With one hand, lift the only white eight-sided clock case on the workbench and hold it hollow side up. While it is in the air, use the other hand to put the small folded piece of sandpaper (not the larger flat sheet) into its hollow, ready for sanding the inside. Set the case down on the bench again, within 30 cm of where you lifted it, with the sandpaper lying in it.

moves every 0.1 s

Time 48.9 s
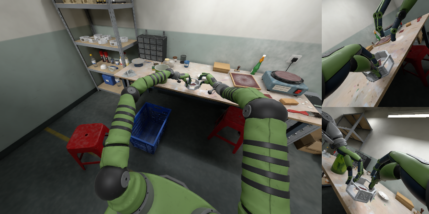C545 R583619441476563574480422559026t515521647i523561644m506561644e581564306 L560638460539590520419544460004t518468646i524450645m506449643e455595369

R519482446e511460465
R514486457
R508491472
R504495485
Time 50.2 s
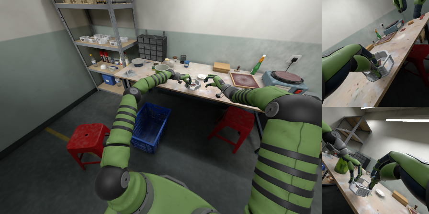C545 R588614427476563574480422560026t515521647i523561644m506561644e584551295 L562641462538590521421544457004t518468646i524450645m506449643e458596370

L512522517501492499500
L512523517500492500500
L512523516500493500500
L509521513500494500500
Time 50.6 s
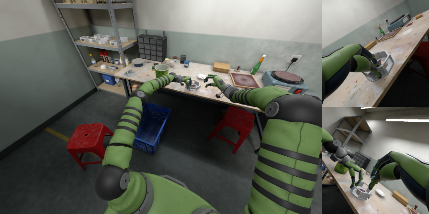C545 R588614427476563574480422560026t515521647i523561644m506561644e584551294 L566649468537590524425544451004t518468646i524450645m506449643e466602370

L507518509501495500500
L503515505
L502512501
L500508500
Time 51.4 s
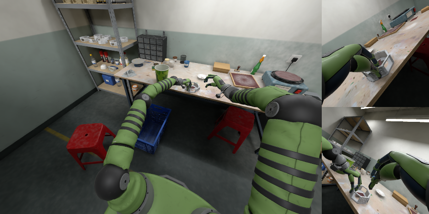C545 R588614427476563574480422560026t515521647i523561644m506561644e584551294 L568657471536590526427544448004t518468646i524450645m506449643e471607370

hold
hold
Lt500499500i499504498m500499500
Lt500501500i500501500m500501500
Li500499500m500499500
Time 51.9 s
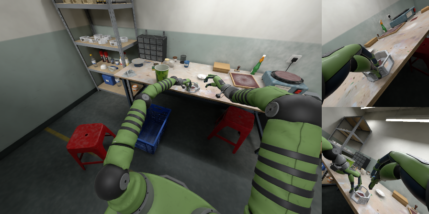C545 R588614427476563574480422560026t515521647i523561644m506561644e584551294 L568657471536590526427544448006t518469646i525448645m506448644e471607370

Lt500501500i500498500m500499500
Lt500502500i500498499m500498499
Lt500503500i500497499m500497499
Lt499510500i499491499m500492500
Lt498515500i499487500m500487501
Li499489500
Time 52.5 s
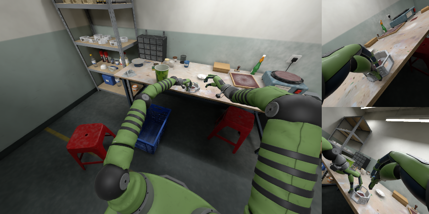C545 R588614427475563574480422560026t515521647i523561644m506561644e584551294 L568657471536590526427544448024t517478647i524439644m506439644e471607370

L499496499t498507500
L499490499t499502500
L499482499
L499472497
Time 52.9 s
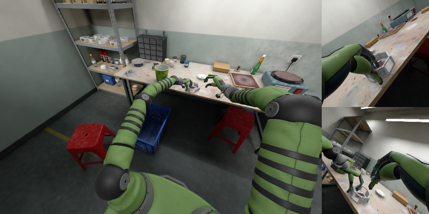C545 R588614427475563574480422560026t515521647i523561644m506561644e584551294 L567655471536590526427544448037t515485647i523433644m506433644e471606370

L496465495
L488460490
L479459484
L470460478
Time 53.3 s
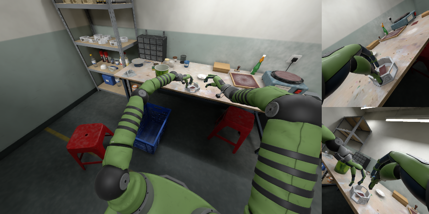C545 R588614427475563574480422560026t515521647i523561644m506561644e584551294 L565643469536590526427544448037t515485647i523433644m506433644e465597369

L466463474
L469471477
L477479482
L487488489
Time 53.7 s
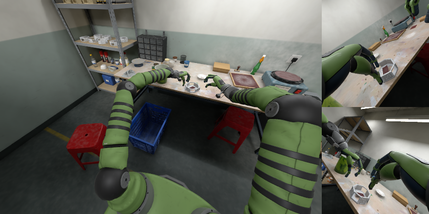C545 R588614427475563574480422560026t515521647i523561644m506561644e584551295 L555633462536590526427545448037t515485647i523433644m506433644e452583366

hold
hold
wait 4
L499499499
hold
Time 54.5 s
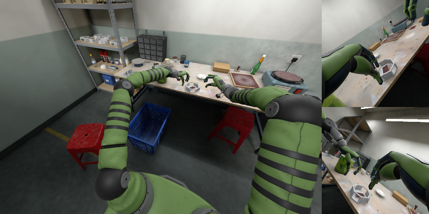C545 R588614427475563574480422560026t515521647i523561644m506561644e584551295 L553632461536590526427544448037t515485647i523433644m506433644e450581365

hold
hold
hold
hold
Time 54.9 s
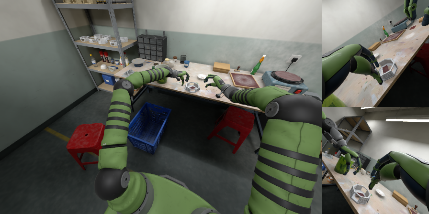C545 R588614427476563574480422560026t515521647i523561644m506561644e584551295 L553632461536590526427544448037t515485647i523433644m506433644e450581365

hold
hold
hold
hold
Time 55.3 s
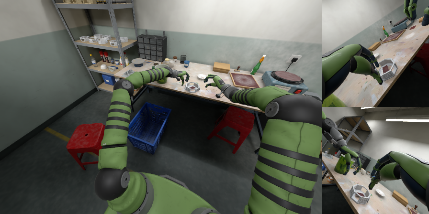C545 R588614427476563574480422560026t515521647i523561644m506561644e584551295 L553632461536590526427544448037t515485647i523433644m506433644e450581365

done
